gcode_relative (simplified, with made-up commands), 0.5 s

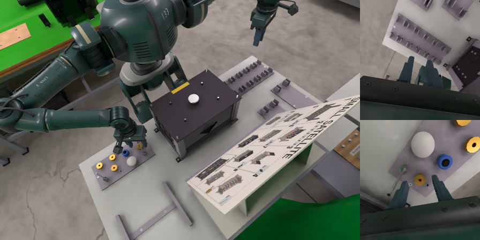R 300 -266 40, 0 0 -100, -60 -80 0, 51. L 320 352 237, 0 0 -100, 31 -95 0, 27. Base. Camera 731 -255 763, -49 23 -84, 57 81 -11

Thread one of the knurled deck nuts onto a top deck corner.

T1 G91 G1 X0.1 Y0.0 Z-17.7 A0.3 B0.5 C0.0 S51.4
